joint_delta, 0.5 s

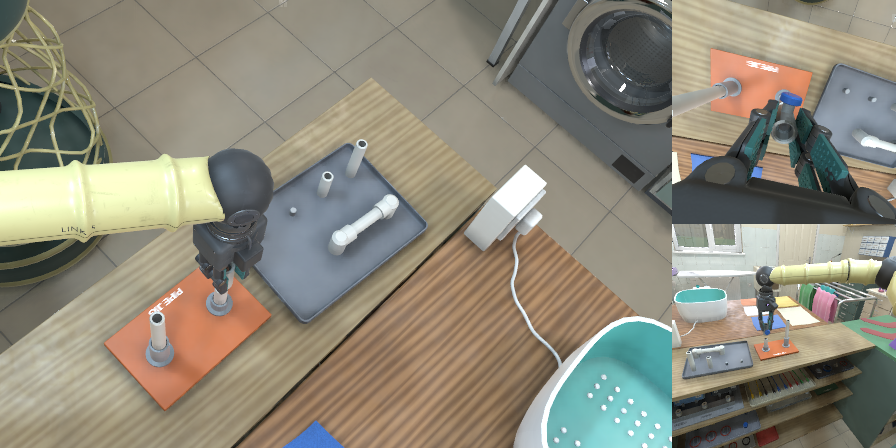R joints 121 49 59 97 -71 -82 -115, 777 -309 161, 0 0 -100, 41 91 0, 26. Torso joints 549. Camera 922 -694 1103, -3 49 -87, 90 40 19

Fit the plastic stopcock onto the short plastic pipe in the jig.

R492504506503494501457474
